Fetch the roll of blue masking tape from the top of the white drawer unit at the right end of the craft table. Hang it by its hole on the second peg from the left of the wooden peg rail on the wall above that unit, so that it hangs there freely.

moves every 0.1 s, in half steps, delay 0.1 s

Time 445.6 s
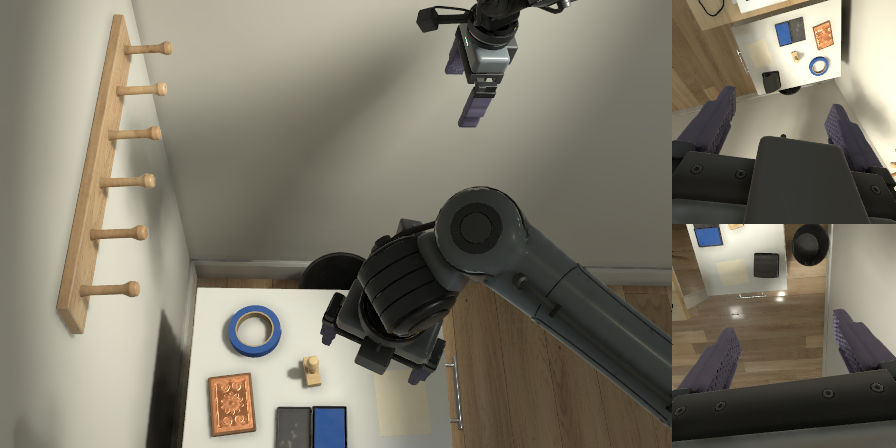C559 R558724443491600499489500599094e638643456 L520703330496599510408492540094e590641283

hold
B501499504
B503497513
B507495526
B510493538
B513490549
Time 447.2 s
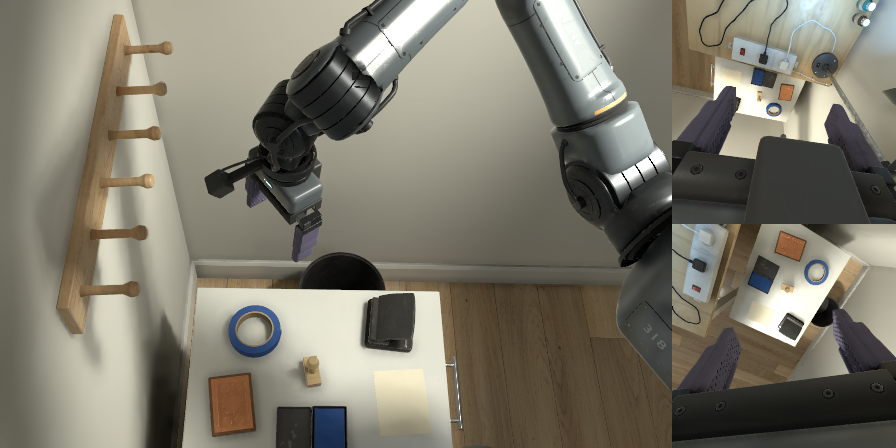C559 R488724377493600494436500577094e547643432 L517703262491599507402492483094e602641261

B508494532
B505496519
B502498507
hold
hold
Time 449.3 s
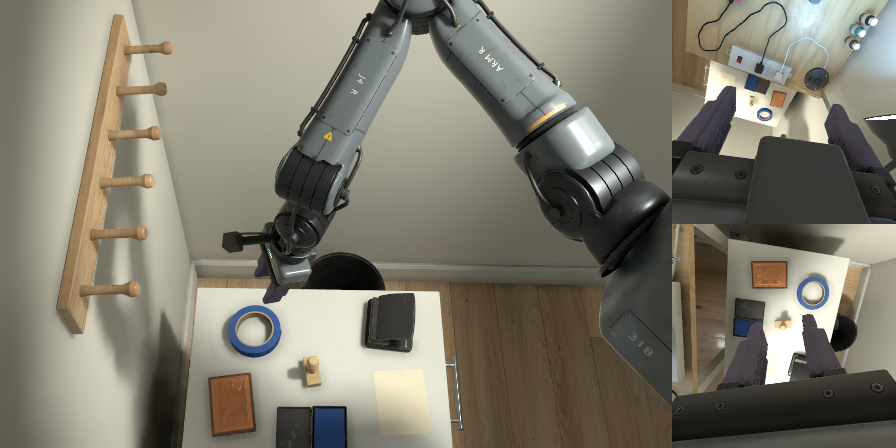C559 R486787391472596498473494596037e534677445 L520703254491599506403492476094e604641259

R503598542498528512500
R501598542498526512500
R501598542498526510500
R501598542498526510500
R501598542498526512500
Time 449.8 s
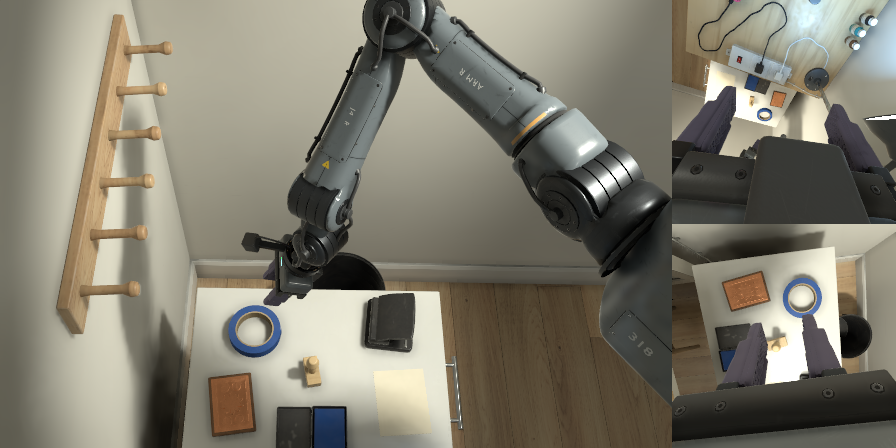C559 R486812402463593504497494600037e532691447 L520703254491599506403492476094e604641259

R500600540498524512500
R498600539498522510500
R496600539498522510500
R494600539500522510500
R493600535499520508500
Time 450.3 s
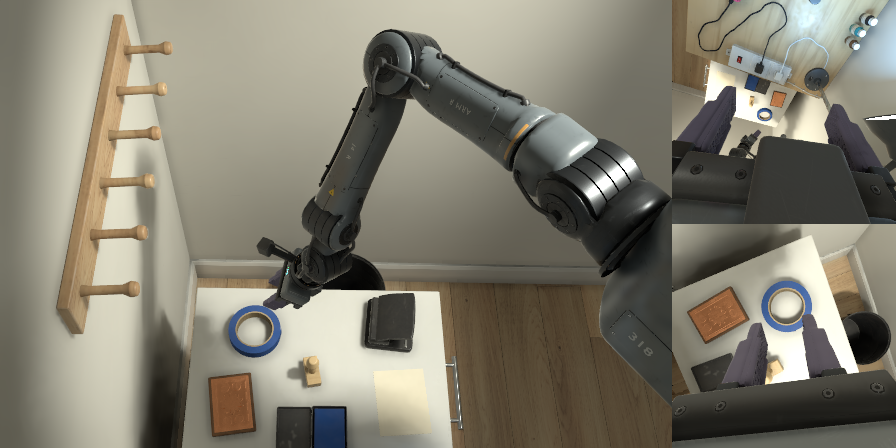C559 R486843414455588513523497597037e537720446 L520703254491599506403492476094e604641259

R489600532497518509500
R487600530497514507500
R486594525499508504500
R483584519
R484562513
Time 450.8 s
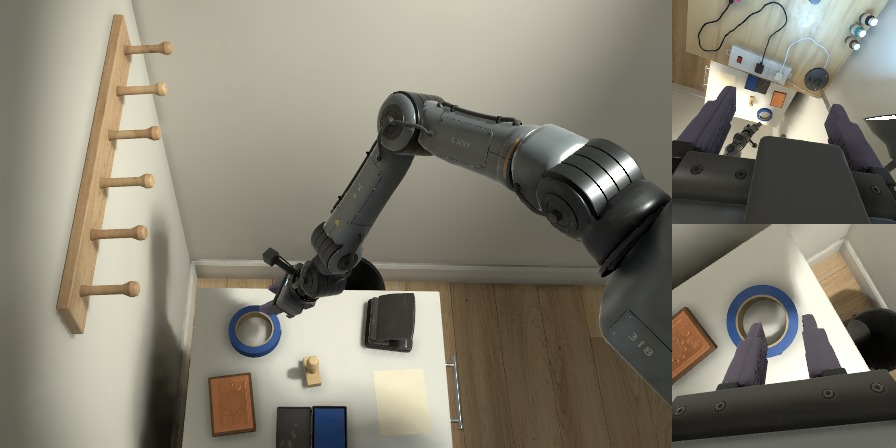C559 R483870423452586518535500594037e544745436 L520703254491599506403492476094e604641259

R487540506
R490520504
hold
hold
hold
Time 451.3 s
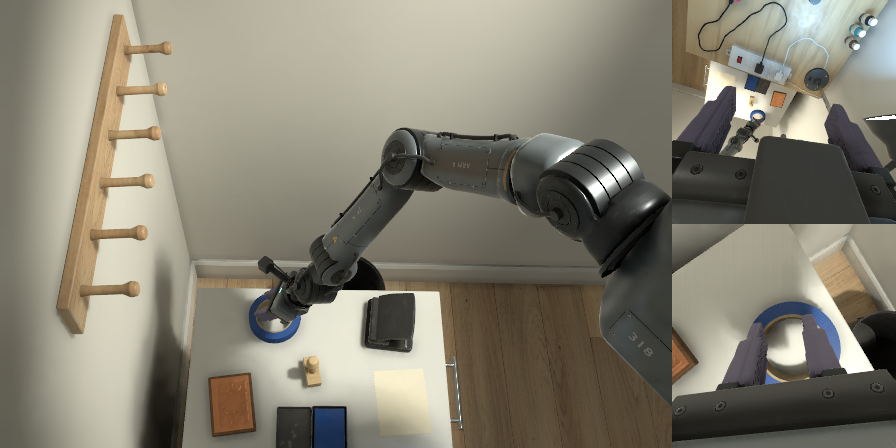C559 R481878424452586518535500594037e545750432 L520703254491599506403492476094e604641259

R500500500
hold
R507500505500502500500
R520500513500506500500
R536504525500510500500
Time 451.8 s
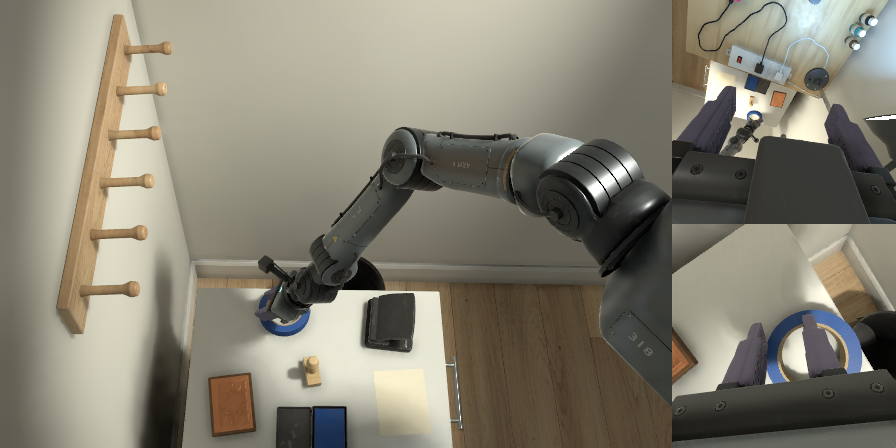C559 R481878424452586518536500593037e545750432 L520703254491599506403492476094e604641259

R545508531500512500500
R541514532500512500500
R528522524500510500500
R510530515500506500500
R498538510
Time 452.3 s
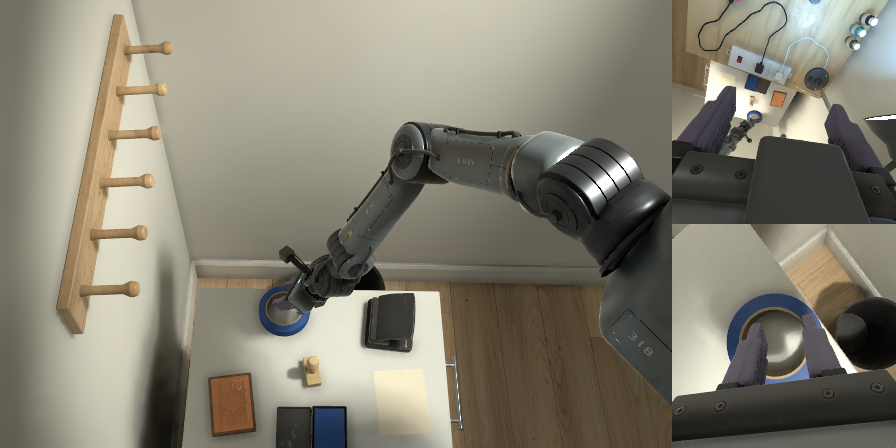C559 R491881432454586523545500589037e549751435 L520703254491599506403492476094e604641259

R491536507
R497502505
R500502500
hold
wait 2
R502490502500502500500
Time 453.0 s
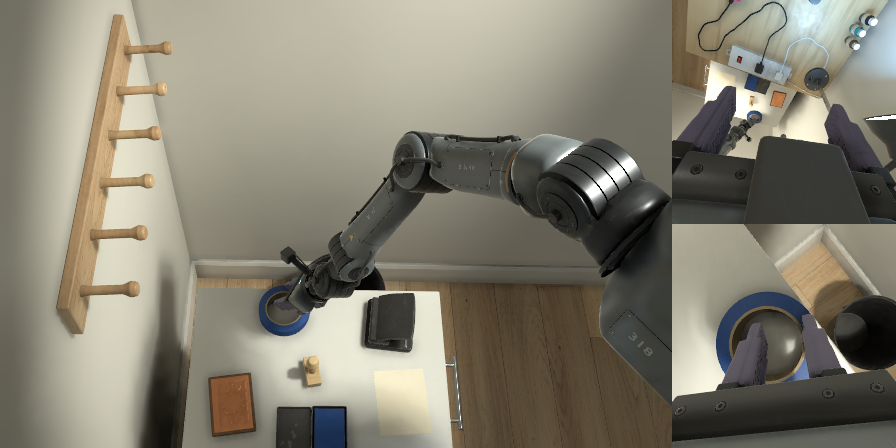C559 R491883433454586523546500589037e550753433 L520703254491599506403492476094e604641259

R509482505500504500500
R525488514500506500500
R540500520500508500500
R528510514500506500500
R505518507
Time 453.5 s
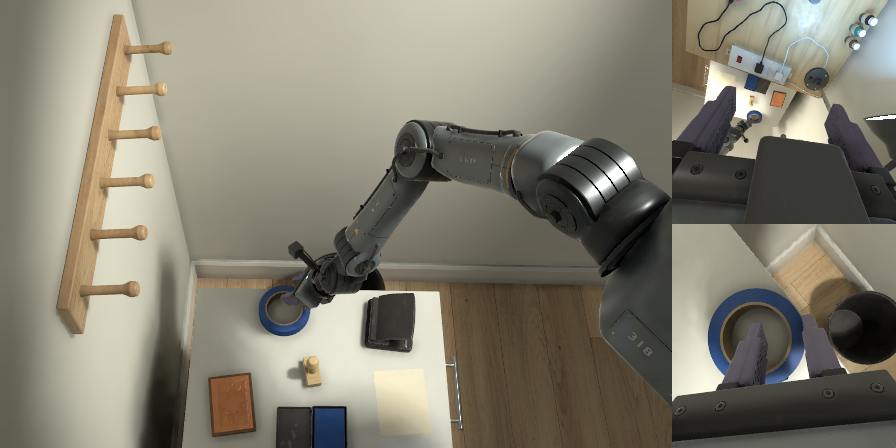C559 R497882436456586526550500586037e551750437 L520703254491599506403492476094e604641259

R490524504
R492528503
R495526505
R494522503
R494512503
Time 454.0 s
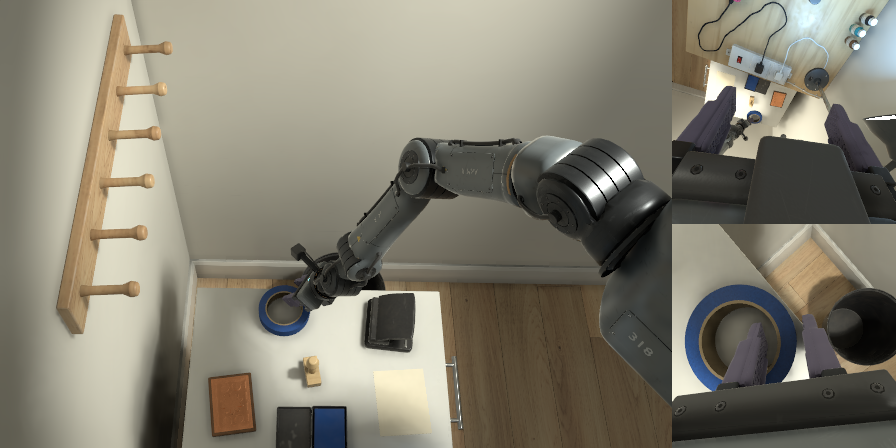C559 R496888437456586526551500586037e553756431 L520703254491599506403492476094e604641259

hold
hold
hold
R502500500500500500495
hold
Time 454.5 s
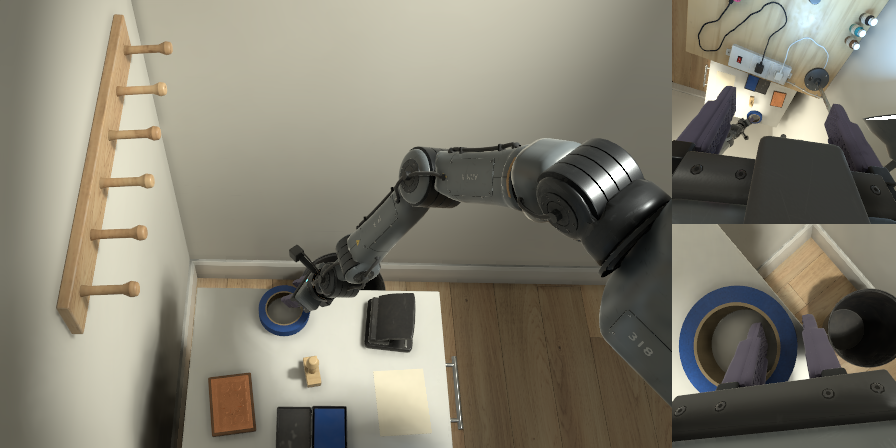C559 R495889437456586526551500586037e553758429 L520703254491599506403492476094e604641259

hold
hold
hold
R498500500500500500495
hold
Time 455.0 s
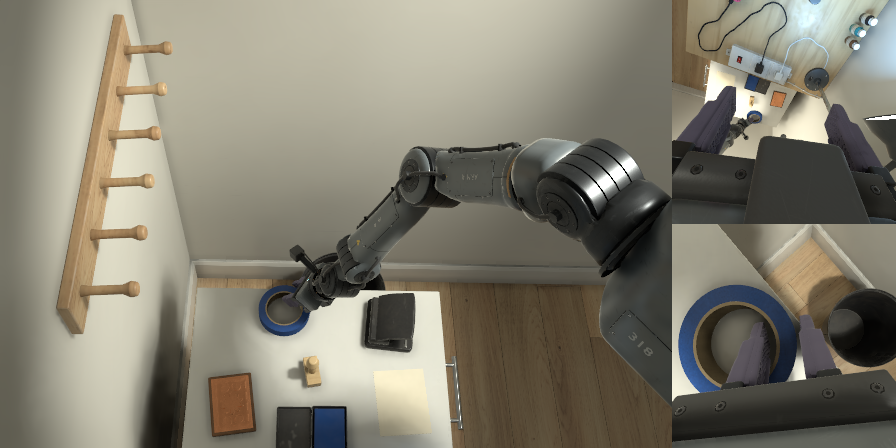C559 R495889437456586526550500586028e553758429 L520703254491599506403492476094e604641259

R500500498500500500495
hold
R500500500500500500495
hold
hold
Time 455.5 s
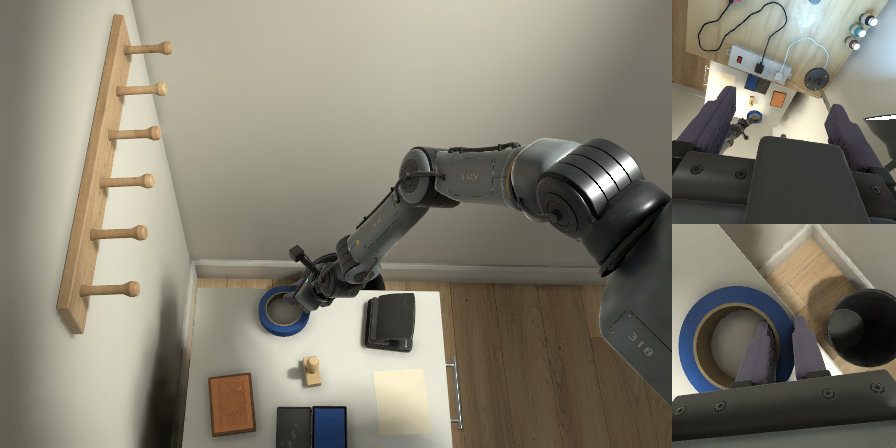C559 R495889437456586526550500586022e553758429 L520703254491599506403492476094e604641259

hold
R500500500500500500505
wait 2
R500474498
R498446498
R491420497500500502500
R488402490501500504500
R483394482502496512500
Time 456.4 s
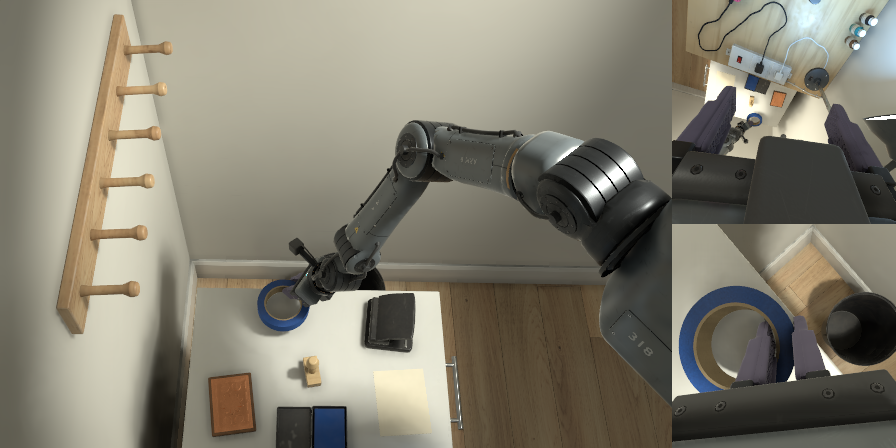C559 R494876436455585526551500586021e549743442 L520703254491599506403492476094e604641259

R477392479505492521500
R474392476508492527500
R469394472509490531500
R465396471508488535500
R465398471508490537500
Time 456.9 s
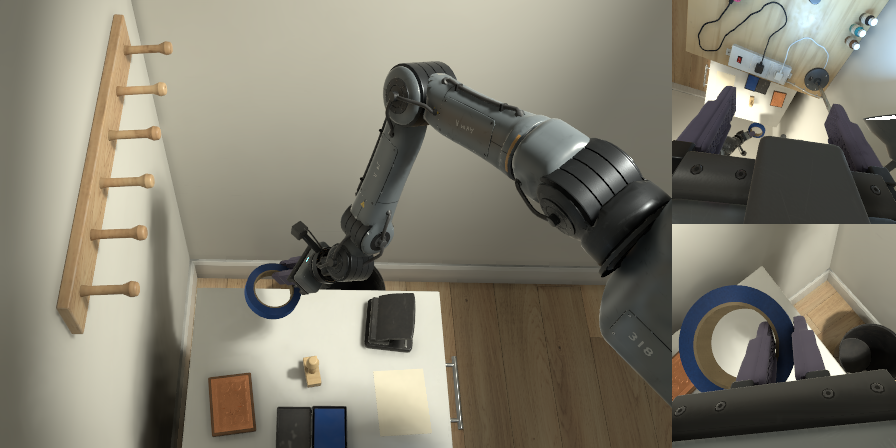C559 R488849430438573527544505590021e543727448 L520703254491599506403492476094e604641259

R467400471510490537500
R465404469510488537500
R465408471510488537500
R465410471510490537500
R465410471510490537500
